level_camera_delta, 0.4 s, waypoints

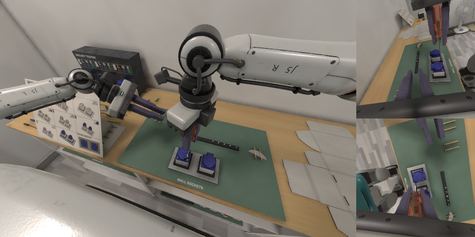R 36 324 199, 0 100 0, 66 0 75, 25. L -67 330 322, 83 55 0, -12 19 -97, 20. Base. Camera 545, 0 74 68, 100 0 0

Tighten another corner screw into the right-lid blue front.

R500501500499390500475 L501500500 B500500500
